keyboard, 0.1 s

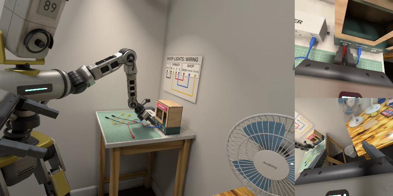R -206 166 338, 81 43 40, 27 32 -91, 110. L 72 402 1067, 68 68 28, 38 0 -92, 11. Base. Camera 1256, 2 21 98, 100 -9 0

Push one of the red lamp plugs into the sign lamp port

L> d3 w1 x10
